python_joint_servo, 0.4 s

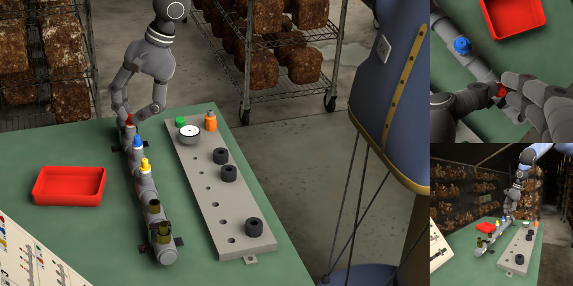R joints 132 29 -126 126 -59 -1 -140, 711 -115 104, 38 2 -92, 72 -63 29, 6, tips 0 -16 177, 15 9 176, -15 17 178. Torso joints 570. Camera 832 1075 862, -21 -79 -58, -97 25 1
arm.servo_j([2.305, 0.513, -2.196, 2.195, -1.023, -0.010, -2.450])
arm.gripper.move(0.006)
arm.move_thumb(0.000, -0.016, 0.177)
arm.move_index(0.015, 0.009, 0.176)
arm.move_middle(-0.015, 0.017, 0.178)
torso.move(0.570)

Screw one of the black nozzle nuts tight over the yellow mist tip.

arm.servo_j([2.333, 0.508, -2.168, 2.192, -1.043, 0.039, -2.439])
arm.gripper.move(0.041)
arm.move_thumb(0.000, -0.032, 0.177)
arm.move_index(0.015, 0.031, 0.178)
arm.move_middle(-0.015, 0.032, 0.178)
